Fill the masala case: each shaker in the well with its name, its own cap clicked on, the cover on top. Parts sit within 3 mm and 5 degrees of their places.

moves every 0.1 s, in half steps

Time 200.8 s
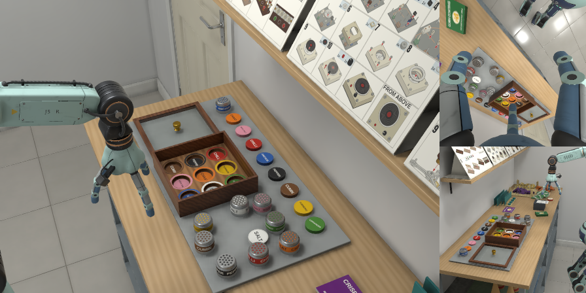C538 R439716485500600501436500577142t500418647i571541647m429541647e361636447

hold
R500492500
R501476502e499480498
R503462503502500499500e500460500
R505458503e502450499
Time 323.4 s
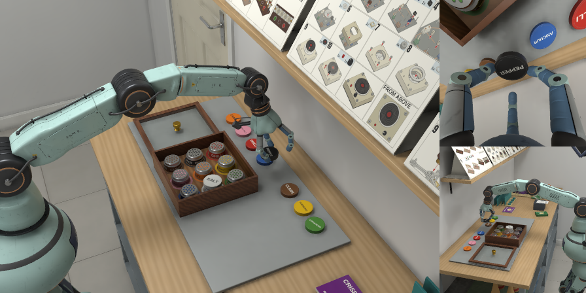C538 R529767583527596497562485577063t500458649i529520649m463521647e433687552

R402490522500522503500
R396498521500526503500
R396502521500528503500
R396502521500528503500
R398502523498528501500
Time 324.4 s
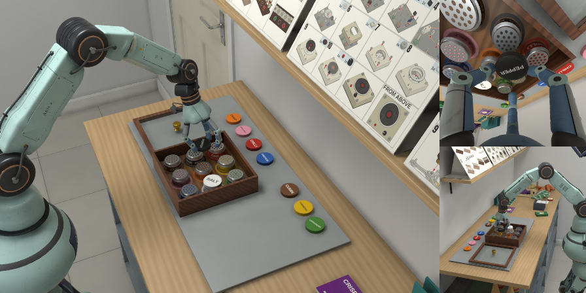C538 R475767595523596486589485543063t500458649i529520649m463521647e406655558

R464524507
R484516503
R496504501
hold
hold
hold
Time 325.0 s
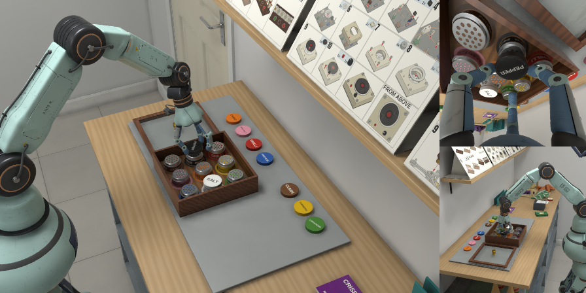C538 R470771596522596485590486540063t500458649i529520649m463521647e405656560

R500516503497500503500
R498530507493500504500
R500530506
R500522503
R499510498
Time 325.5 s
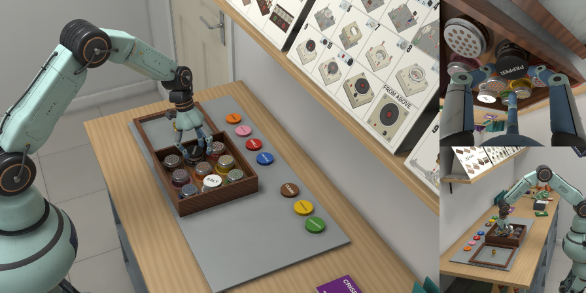C538 R470776597520596482591489541063t500458649i529520649m463521647e408660563

hold
hold
hold
Rt500503500i498497500
Rt500499500i499500500
Rt500498500i502501500m498501500
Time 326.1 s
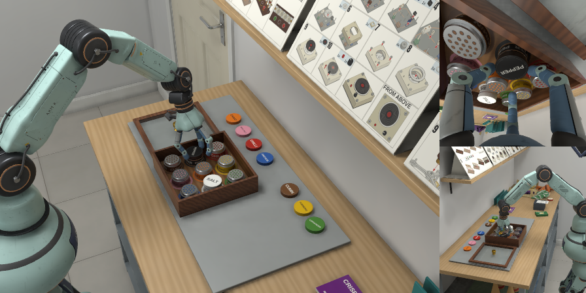C538 R470777597520596482591489541064t500458649i530521649m463521647e408660563

Rt500496499i504502499m496502500
Rt500491498i514506498m491505500
Rt500493498i513505498
Rt500497499i508502499m498502500
Rt500502499i503500499m503499500
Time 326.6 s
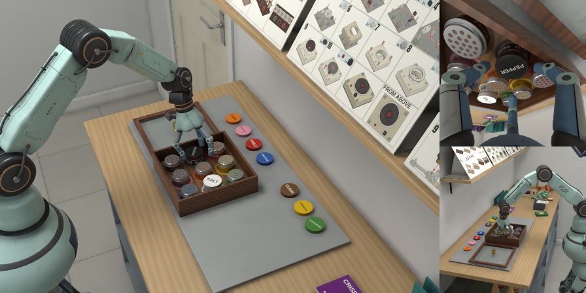C538 R470777597520596482591488541083t500450647i540525648m456526647e408660563

Ri502499499
Ri502498499
Ri503498499
hold
R500492500
R497478497i504499500
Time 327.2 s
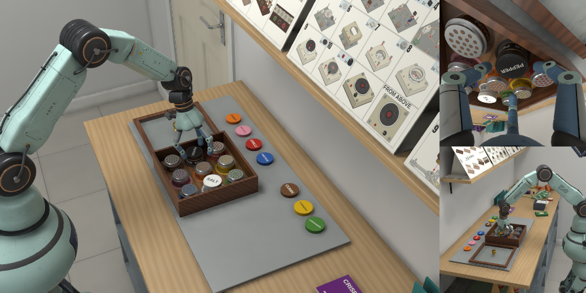C538 R470775597520596482591488541080t500452647i542523646m459524647e407659563

R490474482i501500500
R477486459i499501501
R474500451
R480510465i499501500
R490514482
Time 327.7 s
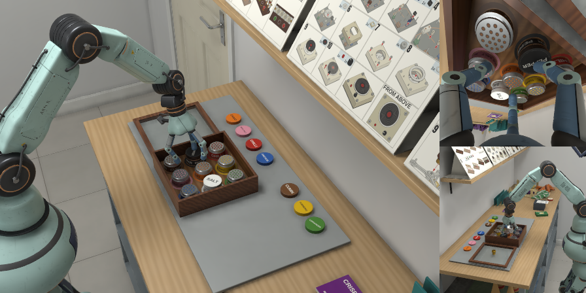C538 R465774588521596483591488541080t500452647i542524647m459524647e404653557

R496514493
R497516497
R500520497i500498501
R500520497
hold
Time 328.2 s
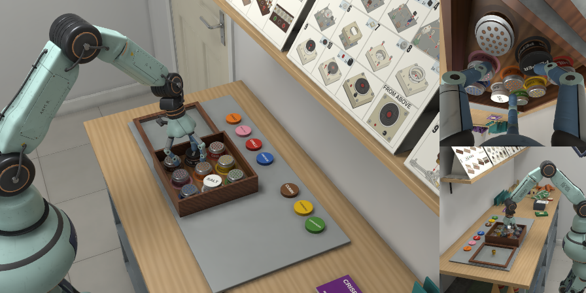C538 R464775588521597485590487541079t500452647i540526645m459524647e404653557

R502516496i502496503
Ri503496503
Ri503496504
R503504497t500503500i499496502m503498500
R507480499t500510499i489491500m512493498
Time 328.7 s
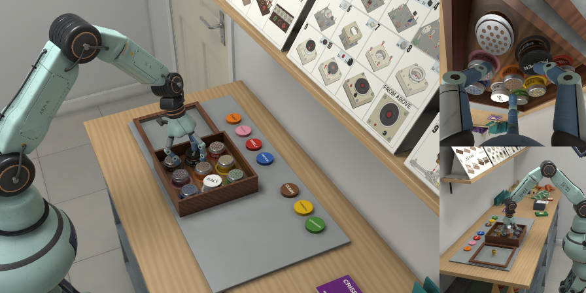C538 R465774588521597484590487541076t500454647i540524647m460523647e404653557

R525464513500502503500t500518496i478485494m522487494
R553454533511502504500t500525493i470483489m529483489
R573466548521502506500t500495501i508505502m493504502
R586486555528502505500
R592498560534502505500
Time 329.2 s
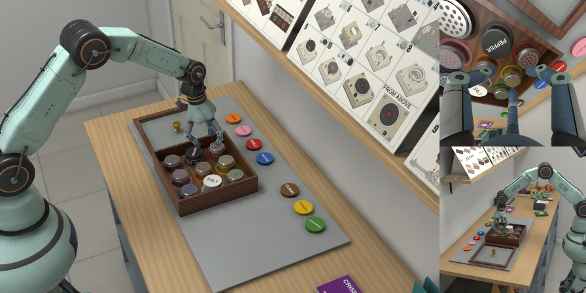C538 R482766599516599500592485536061t500460646i533519646m467519646e409657556

R594500559536502508500
R592502557538502507500
R594502559538502507500
R592504557534502505500
R590508557531502505500m499500500
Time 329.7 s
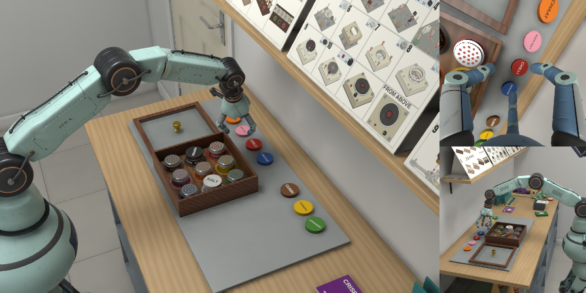C538 R504766614510596528594481530069t500457646i537522647m463521647e426677557

R573516548524500503500
R550524533517500501500
R530520519
R515510508
hold
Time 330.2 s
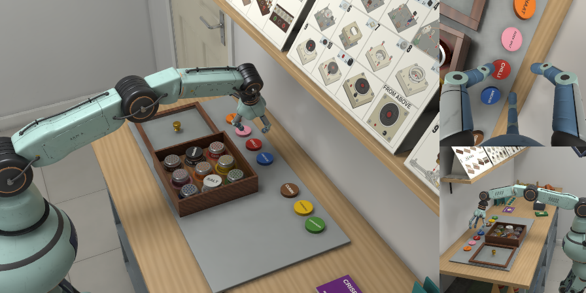C538 R516770622508591540594480527070t500457646i537522647m463521647e434700558

R500502500
hold
hold
hold
R501520507
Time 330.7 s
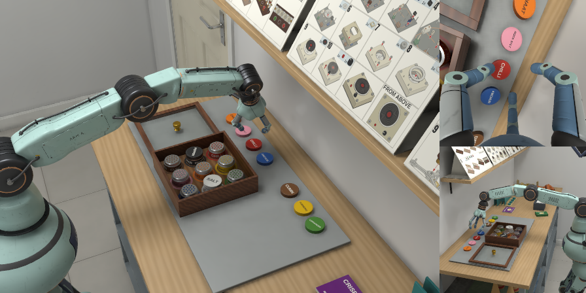C538 R516771622508591540594480527070t500457646i537522647m463521647e434699558

R505544514
R505564514497502500500
R505568512497502500500
R501558507
R500542503
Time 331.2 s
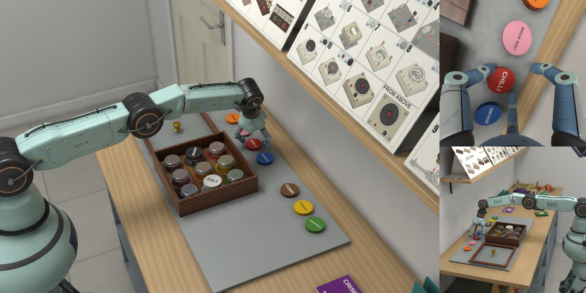C538 R517786625508592538594480527070t500457646i537522647m463521647e435715561

R500524500499500498500
R501512502
hold
hold
R500504500t500499501
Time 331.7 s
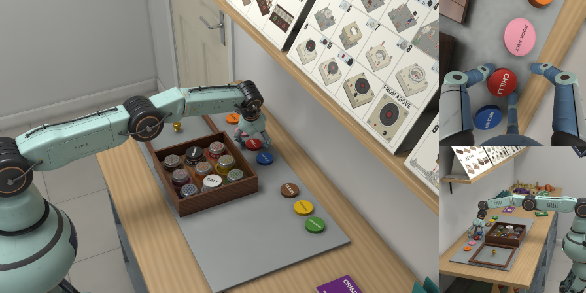C538 R517788625509592538594480527070t500457646i537522647m463521647e435718561

R500502500m500501500
hold
R501502502
hold
hold
Rm508495500
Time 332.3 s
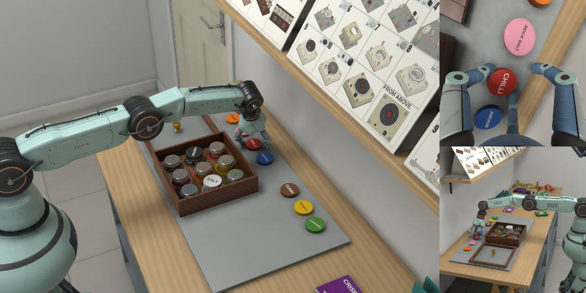C538 R517788625509592538594480527070t500457647i537522647m463522647e435718561

Rt500504500m507495501
Rt500508499m507495501
Rt500511499m507495501
Rt500512498m507494500
Rt500512497m508492499
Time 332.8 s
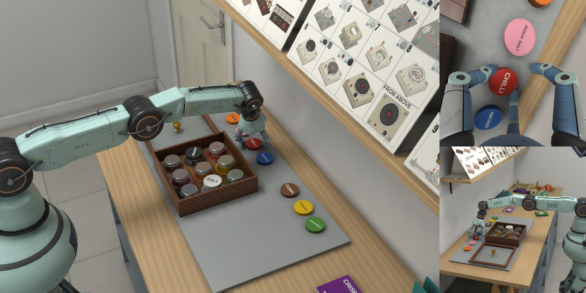C538 R517788625509592538594480527064t500461647i537522647m468521649e435717561

hold
Rt500509497m507491499
Rt500507498
Rt500505498
Rt500504499
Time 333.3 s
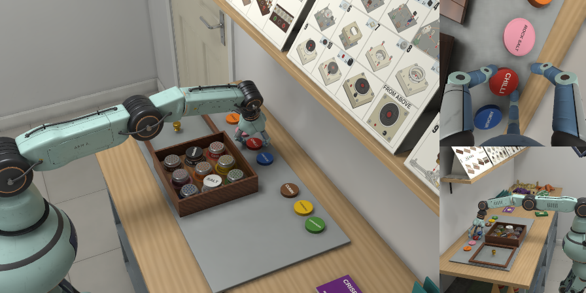C538 R517788625509592538594480527063t500462646i537522647m469522649e435717561

R500502500
R500498500
R498478501
R498452501
R499424498
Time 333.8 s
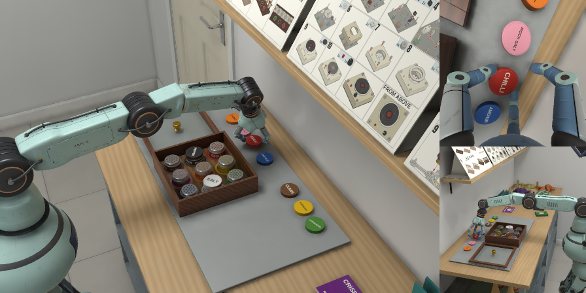C538 R517785625509592538594480527064t500461646i537522647m469521650e435713561

R495414497
R479430492
R463454485
R455466478
R439474473
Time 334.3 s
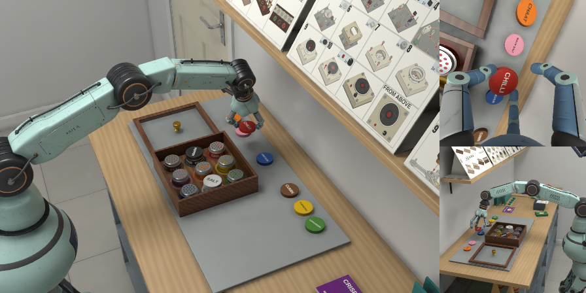C538 R510767622509592538594479527064t500461646i537522647m469521650e430687558

R419488465
R408500458500498503500
R409508457
R429518467
R452526478
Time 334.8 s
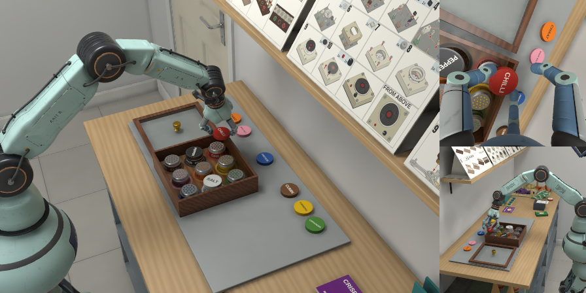C538 R489767612509592539594479527064t500461646i537522647m469521650e418663552

R474524488
hold
R499502498
hold
hold
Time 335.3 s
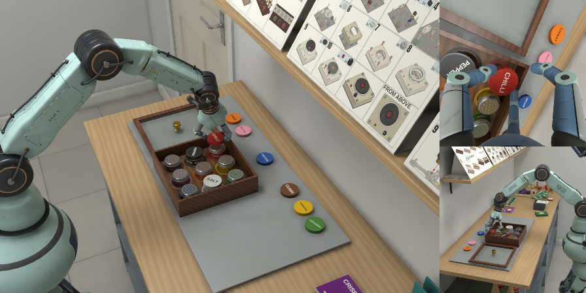C538 R485770611508592538594480527064t500461646i537522647m469521650e417662552

R500510497499500496500
R501520492498500491500
R500522494499500493500
R500520497
R500518497500500497500
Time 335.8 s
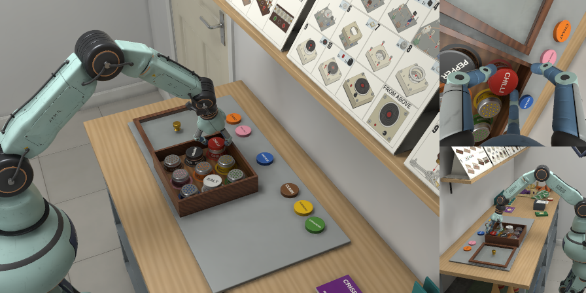C538 R486775610512592537593476528064t500461646i537522647m469521650e418663552

R502518499
R500512500
hold
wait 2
Rt500500501m503496499
Rt500499500m501500500
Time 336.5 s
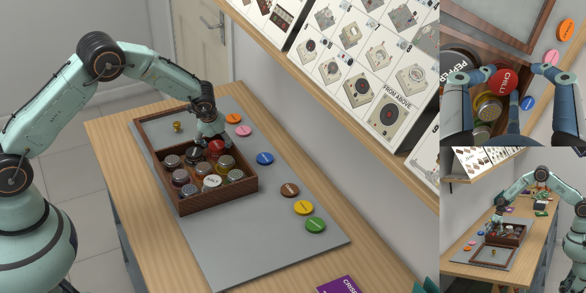C538 R486777610513592537593476528064t500460647i537522647m469521650e418664553

Rt500498500i502501500m498501500
R500500500t500497500i504502500m496502500
Rt500494500i505503500m490504498
Rt500496500i501501500m490503498
Rt500499500i499499500m494500498
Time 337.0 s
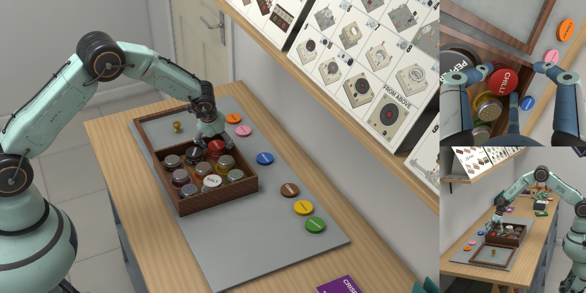C538 R486777609513592537593476528077t500454647i541524647m461525648e418664553

Rm499498499
Rm501498499
hold
R500492500
R503476500i499500500
R520474499
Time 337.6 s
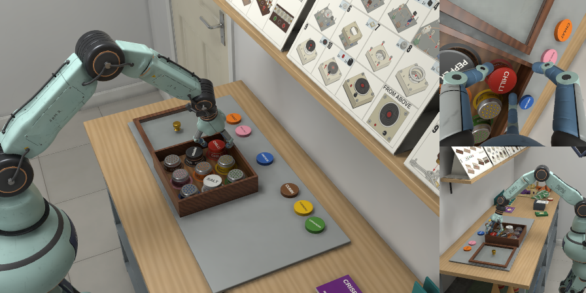C538 R486774610513592537593475528075t500455647i540523647m461523647e417662552

R544486496
R551500498
R538508498
R520514499
R508512501
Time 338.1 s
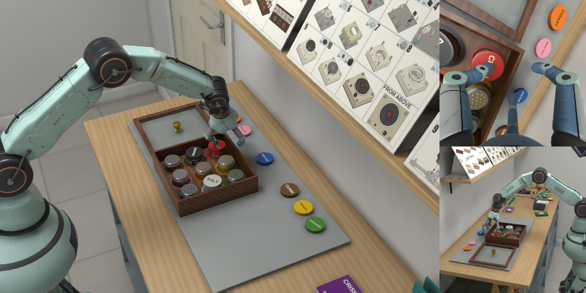C538 R495773609513592537593476528074t500455647i539523647m461523647e422668552

R503516500
R503520500
R503520500
hold
hold
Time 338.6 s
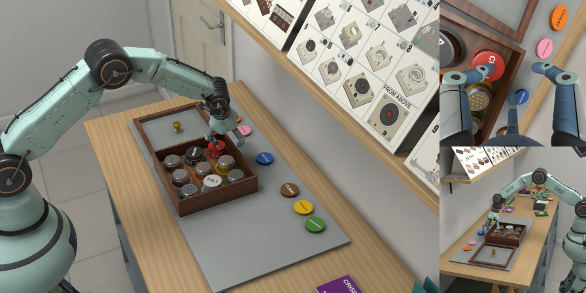C538 R495774609511592537594478527073t500456646i539523647m461523647e423669552

hold
R510494499t500502500i496498499m504498499
R517472498496496493500t500508500i489493498m511494498
R531458496488488486500t500515497i481489495m519489495
R543464492481480482500t500498501i503501501m498501501
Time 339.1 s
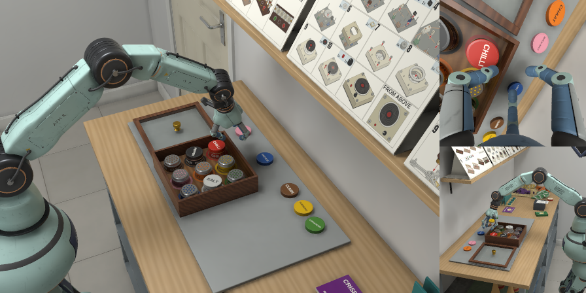C538 R500768608515593532590474534047t500466645i526515644m474515644e422668552

R549480489479476482500i509505502
R547490490476476484500i511506502
R545496490474476485500
R543500492474476485500m498501500
R542504493475476487500
